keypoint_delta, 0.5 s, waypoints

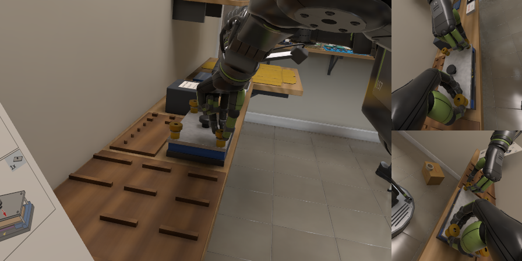R 115 255 857, 2 100 0, -21 0 -98, 19, tips 14 28 125, 24 62 125, 5 62 125, -10 43 56, -22 42 51. L 78 251 678, 1 100 -2, 30 -2 -95, 20, tips 15 -28 124, 23 -64 124, 5 -63 124, -10 -43 56, -22 -42 51. Base. Camera 327, 3 35 93, 100 -10 0

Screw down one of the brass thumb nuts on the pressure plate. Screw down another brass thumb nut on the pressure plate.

R498500498497500486503500514t503514497i499493498m500496498r500499500l500500500 L501500500477501519519499489t499488497i500505499m501503499r500500500l501501501 B501500500
